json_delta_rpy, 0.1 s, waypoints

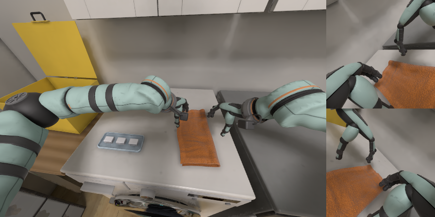R 518 -145 166, 1 19 -98, 95 30 7, 70, tips 13 -2 105, 18 81 106, 3 80 106. L 547 -24 162, 3 -21 -98, -91 40 -11, 70, tips 13 2 105, 17 -80 106, 3 -81 105. Base. Head 6 24. Camera 245 9 469, 74 10 -66, 10 -99 -3

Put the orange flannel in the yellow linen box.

{"right": {"position": {"x": 3.0, "y": 6.6, "z": -8.1}, "rotation": {"roll": 6.7, "pitch": 1.8, "yaw": -3.5}, "grip": 0.86, "thumb": {"thumb_x": 0.1, "thumb_y": 0.0, "thumb_z": 0.0}, "index": {"index_x": -0.1, "index_y": -0.1, "index_z": 0.0}, "middle": {"middle_x": 0.0, "middle_y": 0.2, "middle_z": 0.0}}, "left": {"position": {"x": -18.2, "y": -10.4, "z": -4.8}, "rotation": {"roll": -5.6, "pitch": 4.3, "yaw": 7.9}, "grip": 0.85, "thumb": {"thumb_x": 0.1, "thumb_y": 0.0, "thumb_z": 0.0}, "index": {"index_x": -0.1, "index_y": 0.1, "index_z": 0.0}, "middle": {"middle_x": 0.1, "middle_y": -0.2, "middle_z": 0.0}}, "base": {"forward": 0.0, "left": -0.3, "turn_left": 0.0}, "head": {"pan": -1.0, "tilt": 0.0}}
